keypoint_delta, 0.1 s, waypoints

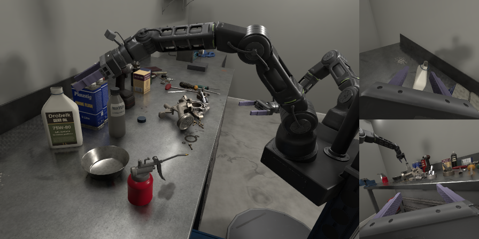R 417 520 1154, -95 -2 -30, -30 0 95, 108. L -308 275 715, -81 52 -26, -31 0 95, 65. Camera 1426, 4 47 88, 100 -8 0

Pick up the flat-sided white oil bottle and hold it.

R500500500501501500501500500 L484499516496492502493492502
